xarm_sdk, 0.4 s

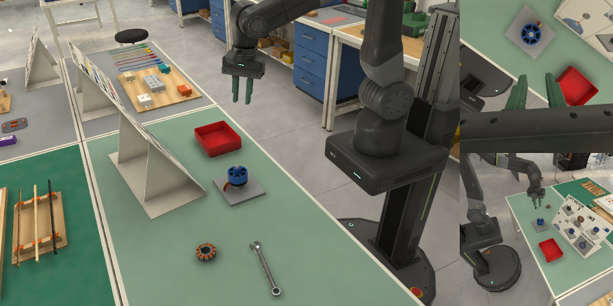R 474 -120 285, 11 1 -99, 75 -66 8, 26. Camera 835 759 749, -28 -78 -56, -92 38 -7
arm.set_servo_cartesian([474.1, -120.0, 285.3, 175.3, -4.6, 49.0])
arm.set_gripper_position(202)

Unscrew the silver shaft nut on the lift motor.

arm.set_servo_cartesian([521.0, -82.1, 288.9, 180.1, -0.2, 57.6])
